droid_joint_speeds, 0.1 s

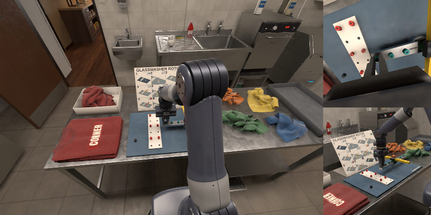R joints -9 40 87 0 53 9, 517 76 84, 0 0 -100, 0 -100 0, 13. Torso joints 527. Base. Head -6 45. Camera 22 146 705, 70 -7 -71, -10 -100 0

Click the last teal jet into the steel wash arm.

[0.00, 0.00, 0.00, 0.00, 0.00, 0.00, 0.75, 0.000, 0.000, 0.000, 0.00, 0.00, 0.00]
